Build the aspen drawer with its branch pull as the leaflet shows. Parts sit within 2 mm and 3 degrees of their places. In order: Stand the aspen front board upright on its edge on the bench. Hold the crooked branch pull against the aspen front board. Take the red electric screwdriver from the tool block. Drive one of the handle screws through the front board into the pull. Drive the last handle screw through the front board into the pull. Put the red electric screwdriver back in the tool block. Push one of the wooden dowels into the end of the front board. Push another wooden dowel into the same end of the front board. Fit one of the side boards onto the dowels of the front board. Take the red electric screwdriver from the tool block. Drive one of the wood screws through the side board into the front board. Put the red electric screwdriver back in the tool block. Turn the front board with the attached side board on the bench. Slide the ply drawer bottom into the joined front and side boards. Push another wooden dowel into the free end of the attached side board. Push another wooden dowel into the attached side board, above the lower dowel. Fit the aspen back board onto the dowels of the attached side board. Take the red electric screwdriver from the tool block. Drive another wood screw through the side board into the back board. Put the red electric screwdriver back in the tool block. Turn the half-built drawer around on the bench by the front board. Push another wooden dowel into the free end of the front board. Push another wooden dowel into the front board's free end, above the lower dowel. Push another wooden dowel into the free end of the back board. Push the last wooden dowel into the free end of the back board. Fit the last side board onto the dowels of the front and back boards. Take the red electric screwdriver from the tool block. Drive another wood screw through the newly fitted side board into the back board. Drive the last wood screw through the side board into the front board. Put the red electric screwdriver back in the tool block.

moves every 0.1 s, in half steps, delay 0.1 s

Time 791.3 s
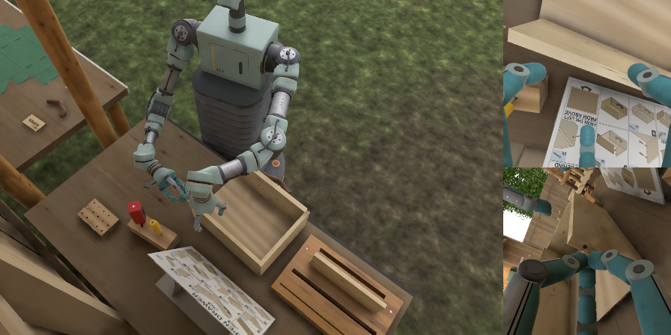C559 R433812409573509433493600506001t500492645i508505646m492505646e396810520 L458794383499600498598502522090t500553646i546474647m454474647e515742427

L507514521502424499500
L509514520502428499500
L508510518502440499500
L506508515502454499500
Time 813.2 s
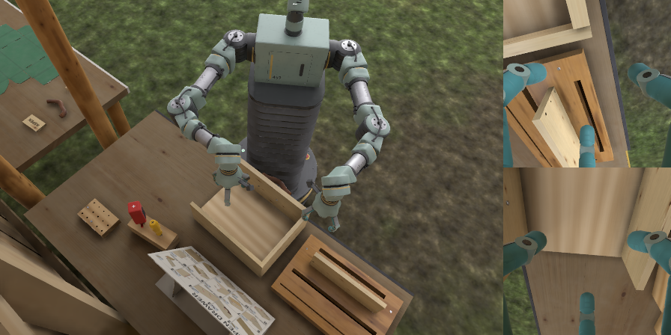C559 R484788404500600500409499458089t500447646i545526647m454526647e437743461 L566790380500600500540500592090t500553647i546474647m454474646e600738438

B493528526
B497513513
B503504506
B510500508
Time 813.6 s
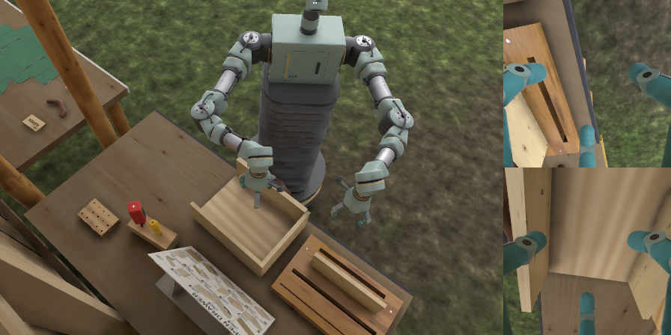C559 R504788402499600500412499452089t500447646i545526647m454526647e456743455 L587790384499600500534500594090t500553647i546474647m454474646e621738445

B519502517
B527504526
B535507533
B540509539
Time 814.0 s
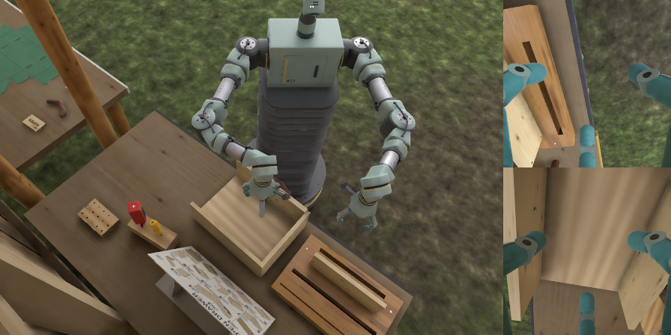C559 R510788392501600500415500448089t500447646i545526647m454526647e461743444 L594790378500600500529500596090t500553647i546474647m454474646e625738441

B545510543
B549510546
B551509548
B551509549
